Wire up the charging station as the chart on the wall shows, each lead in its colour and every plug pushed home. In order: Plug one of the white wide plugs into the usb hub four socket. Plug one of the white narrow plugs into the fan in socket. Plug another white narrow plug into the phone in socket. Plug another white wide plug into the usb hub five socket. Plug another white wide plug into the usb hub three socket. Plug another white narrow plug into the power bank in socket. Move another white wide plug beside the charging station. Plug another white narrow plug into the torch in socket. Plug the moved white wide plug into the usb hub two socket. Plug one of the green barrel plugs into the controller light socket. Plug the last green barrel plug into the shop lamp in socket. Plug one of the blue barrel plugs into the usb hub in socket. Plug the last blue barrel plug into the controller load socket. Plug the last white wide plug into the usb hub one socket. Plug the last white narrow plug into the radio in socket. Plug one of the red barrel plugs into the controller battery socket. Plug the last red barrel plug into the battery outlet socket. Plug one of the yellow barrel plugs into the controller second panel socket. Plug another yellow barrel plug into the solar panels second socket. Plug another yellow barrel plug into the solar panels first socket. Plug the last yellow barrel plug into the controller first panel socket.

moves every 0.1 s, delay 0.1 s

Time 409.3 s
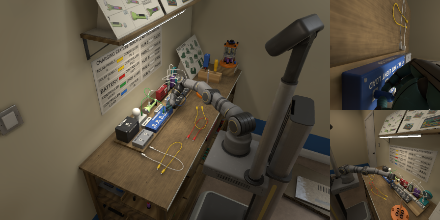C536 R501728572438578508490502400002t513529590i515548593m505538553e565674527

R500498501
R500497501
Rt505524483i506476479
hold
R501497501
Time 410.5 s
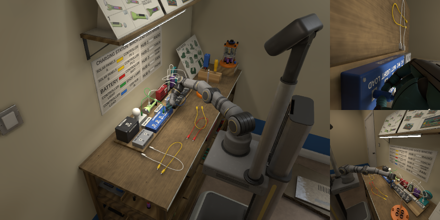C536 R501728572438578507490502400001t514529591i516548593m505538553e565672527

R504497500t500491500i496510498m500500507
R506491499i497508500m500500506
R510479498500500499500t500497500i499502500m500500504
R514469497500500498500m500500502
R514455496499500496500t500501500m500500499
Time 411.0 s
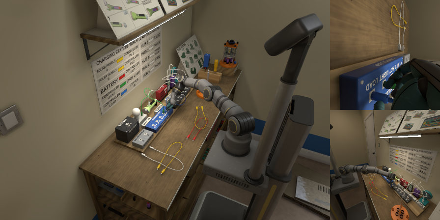C536 R503725572439579508490502401014t514521591i514558591m505536563e567667528

R511446494498500493500
R508440493498501490500
R507439492497502488500
R510446491497506487500
R514456491496509485500
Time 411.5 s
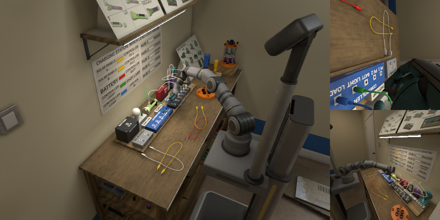C536 R507704570447585507489501401013t514522591i514557591m505536562e569652525

R517469490496513484500
R518480491496514484500
R519487491496515485500
R520490492496515486500
R520491492495515486500
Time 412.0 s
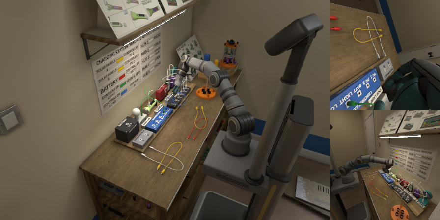C536 R515691566468594509472500404013t514522591i514557591m505536562e571639519

R520492492494516486500
R519492492493516486500
R520492492493516486500
R519491492493514487500
R518492493493513488500
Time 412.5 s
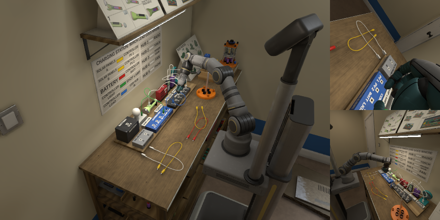C536 R524688562489599506451500413013t514522591i514557591m505536562e573632514

R515493494493511490500
R512495495494509492500
R507497497496506495500
hold
R501499500
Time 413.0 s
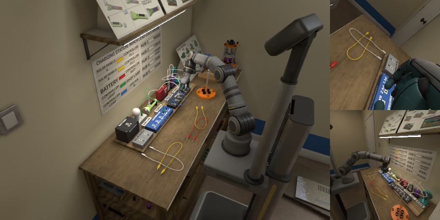C536 R531685559503600497438500422013t514522591i514557591m505536562e574630512

hold
hold
B500502500
B500508500
B500518500
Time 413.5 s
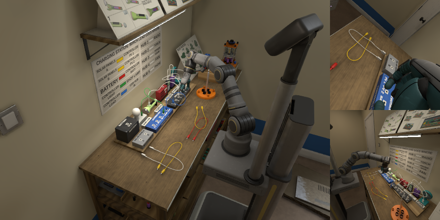C536 R531685559504600497437500422013t514522591i514557591m505536562e574630512

B500528500
B500538500
B500546500
B500554501
B500560501
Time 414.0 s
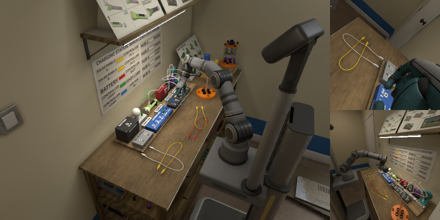C536 R523685543504600497437500422013t514522591i514557591m505536562e567630499

B499566500
B499570500
B500572500
B500573501
B500573501
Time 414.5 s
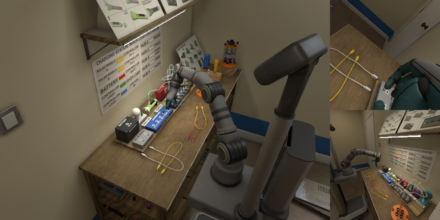C536 R507685512504600497437500422013t514522591i514557591m505536562e552630468

B500572500
B500569500
B499565500
B499559501
B500552501
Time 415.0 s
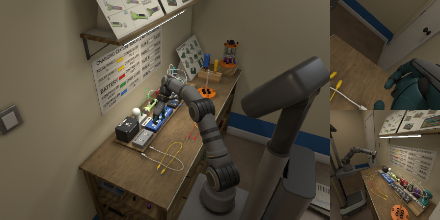C536 R490685480504600497437500422013t514522591i514557591m505536562e536630436

B500544500
B500535500
B500526500
B500516500
hold
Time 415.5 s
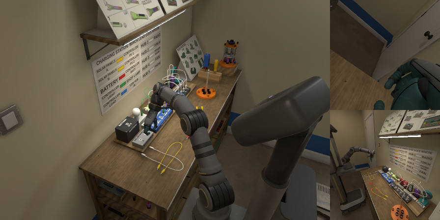C536 R482685463504600497437500422013t514522591i514557591m505536562e526630417

hold
hold
hold
hold
hold
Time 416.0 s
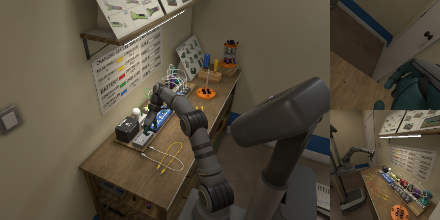C536 R482685463504600497437500422013t514522591i514557591m505536562e525630416

R500500501500501500500t500499500
R502501502499505499500
R504503504499510498500
R503503504498515498500
R502504504497519497500
R500503503496521497500
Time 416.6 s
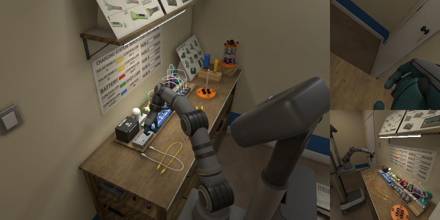C536 R483686464505600495430500428014t514521591i514557591m505536562e526629416

R500504503496522497500
R499503503496522497500
R500503502495523497500
R500504502495523498500
R500504502495523498500
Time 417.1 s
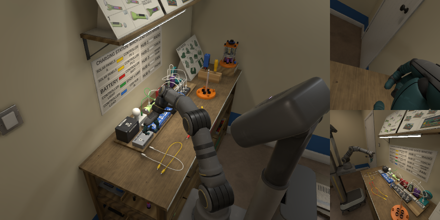C536 R483687465507599487412500453014t514521591i514557591m505536562e528627414

R500504502495522498500
R499504502495522499500
R500503503495522499500
R500503503495522500500
R500503503495522500500
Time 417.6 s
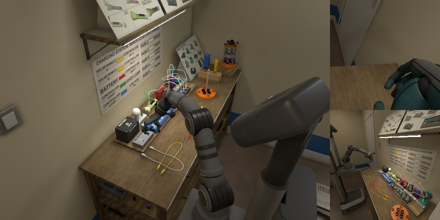C536 R482689465503597478401500484014t514521591i514557591m505536562e529624411

R500504502495522500500
R500504502495522500500
R500504502495522500500
R500504502495523501500
R500504502495523501500
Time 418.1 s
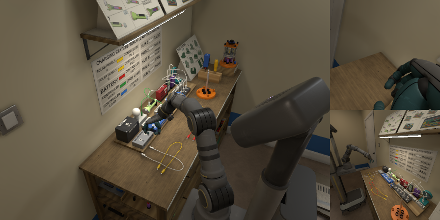C536 R482691466495595471401500517014t514521591i514557591m505536562e531621407

R500504502495523502500
R500504502495522502500
R500505502495522503500
R500506502495522503500
R500506501496522503500
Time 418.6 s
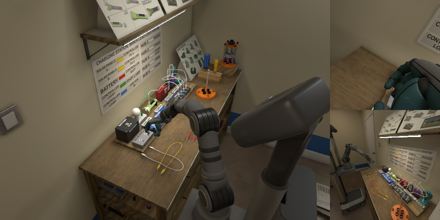C536 R482692466482593467412500548014t514521591i514557591m505536562e532618403

R500507501496522503500
R500508501496522503500
R499509502496522504500
R499509502497523504500
R499509501497523504500
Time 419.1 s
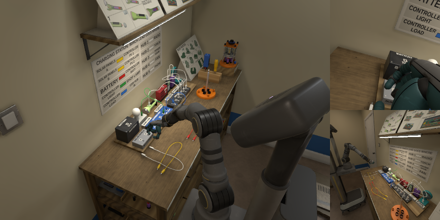C536 R482695467467589470432500573014t514521591i514557591m505536562e534615399

R500510501497523504500
R500510501497522504500
R500510502498522505500
R500509501498522505500
R500509501499522505500
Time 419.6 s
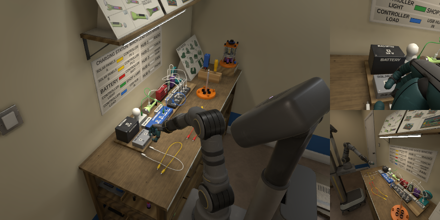C536 R481699468453586479460500591014t514521591i514557591m505536562e534614395

R500510501499522505500
R499510501499522505500
R500510501499523505500
R499510501499523505500
R500510501499523505500
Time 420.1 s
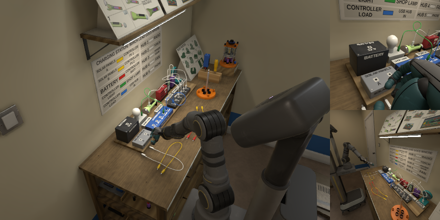C536 R480703469442581495491500600014t514521591i514557591m505536562e534613393

R500509501500520504500e479502491
R501509500500517503500e472504488
R500508501500515503500e461507482
R500509501500517503500e445514472
R498508502502519504500e431525461
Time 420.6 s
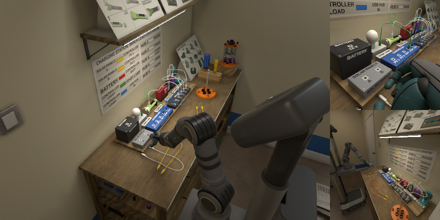C536 R481708469438578511518501598014t514521591i514557591m505536562e524614389

R498515502503520504500e420542455
R497525503504520505500e416562454
R497536502503515504500e424574462
R498543502e439577473
R500541501501504501500e458568483
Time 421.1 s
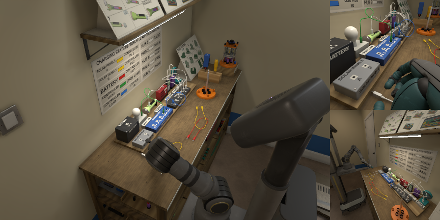C536 R480716471439574529544501590014t514521591i514557591m505536562e494632374

R501535500e472556488
R501523500e484538492
hold
hold
hold
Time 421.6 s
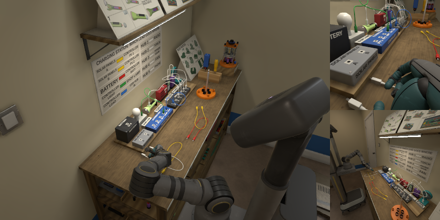C536 R480729471439573532547500588014t514521591i514557591m505536562e481653369

hold
R492506505
R484513510500499500500e495515505
R474521515e493526508
R470526517e492533508
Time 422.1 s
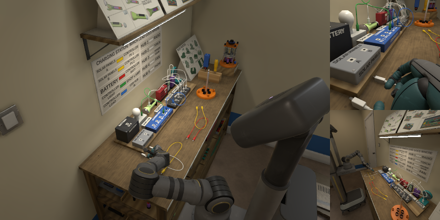C536 R477731473439573531546500589014t514521591i514557591m505536562e481655369

R474527515e493537505
R482527510e495536503
R491521505e497530500
R497514502e498520499
hold
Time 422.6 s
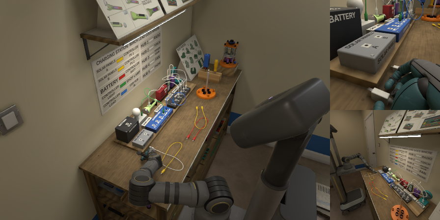C536 R468742477439573531546500589014t514521591i514557591m505536562e478669372

hold
hold
hold
Rt500503500i500498501e500505498
Rt500505500i500496501
Ri501495500
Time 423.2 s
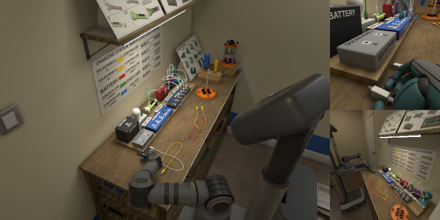C536 R468743477439573531546500589013t514521591i514557591m505536562e478672371

Ri501495500
Ri501495500
Rt500502500i500495500
Rt500502500i500495500
Rt500503500i500495500
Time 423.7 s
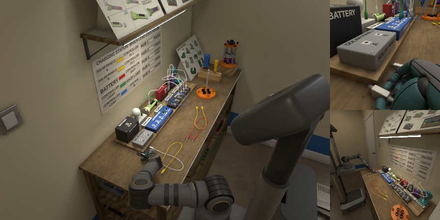C536 R468743477439573531546500589005t514526591i515550592m505536562e478673371

Rt500498500i501495500
Rt501501498i501497498
Rt501506496i501494495m500500498
Rt502512494i502491493m500500497
Rt501512495
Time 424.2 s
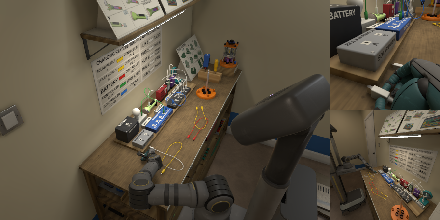C536 R468743477439573531546500589003t515526590i516546591m505536562e478672371

Rt501513494i502490494m500500497
hold
Ri502489494m500500497
hold
R500498500
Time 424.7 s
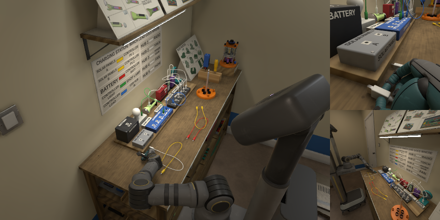C536 R468743477439573531546500589002t515527590i516546591m505537558e478673371

R500495501t502513494i502488492m500500498e500501497
R500488501e500499495
R500480501
R500471500t502514494m500500498e501487493
R500465500
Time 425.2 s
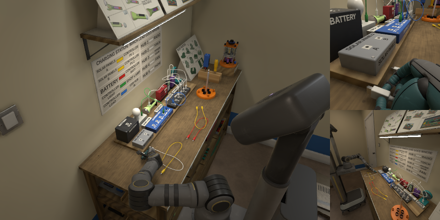C536 R468739477439573531546500589002t514527590i516546592m505537555e478672369

R500466500
R501471501
R501483501
hold
hold
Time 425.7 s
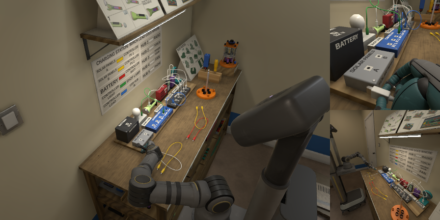C536 R468727477439573531546500589001t514528590i515546592m506537554e479663368

hold
hold
R499498493500496500500t503519489i504482486m500501500
R499496485500491500500t504524484i505478481
R499495477500487500500i506478481m500501499
R499494473501486501500t505525483i506477480
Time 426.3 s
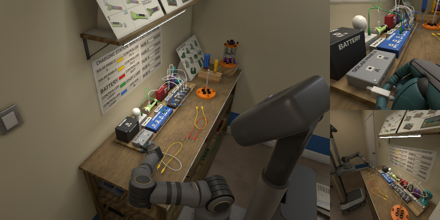C536 R468726475438573529543500591001t513528590i516546592m506538553e479663366

R498494471501485501500
R498493471500485501500
R499493471500484501500
R499493472500484501500
R499493472500484501500
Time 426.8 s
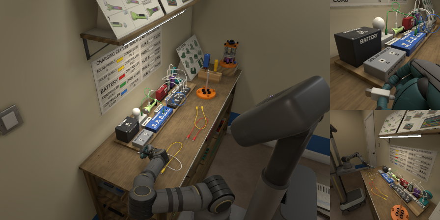C536 R467724463433572516522500597001t513528591i515546593m506538553e480665358

R498492472500484501500
R498491472499484501500
R498490472499484501500e502499489
R499488473499485501500
R499487474500485501500
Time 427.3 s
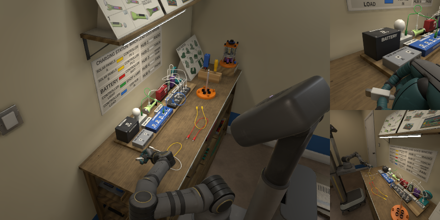C536 R466720450430571500500500600001t513529591i515546593m506538553e481665353

R498486475500484501500
R498484475500484501500
R498483476499484501500
R499482476499484501500
R499481476499484501500
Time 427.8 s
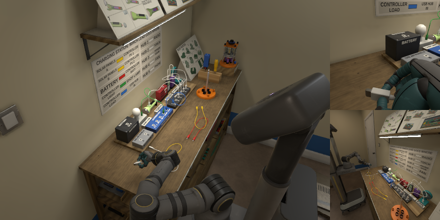C536 R465714439431570484477499597001t513529591i515546593m506538553e482663349

R499479477499484501500
R499477478499484501500e502494499
R500475480499484501500e501495501
R501472482499484501500e500494503
R501469484499484501500e501484505
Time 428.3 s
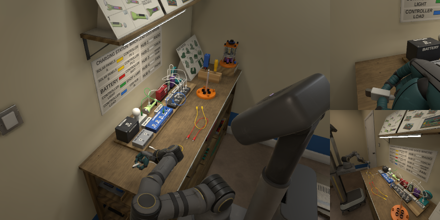C536 R465705428435569468456500590001t513529591i515546593m506538553e483660348

R502464487499485501500e505471509
R503462489499485501500e509460511
R504466492499487501500e511459510
R503472495500489500500e512464509
R502483498e509477505
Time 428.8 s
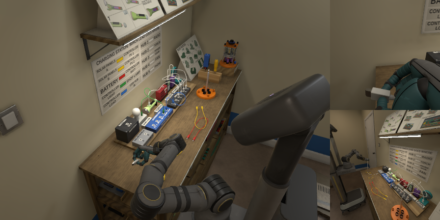C536 R466691422443568455438500578001t513529591i515546593m506538553e486649351

R500491499500497500500
R500498500
hold
R500500501
hold
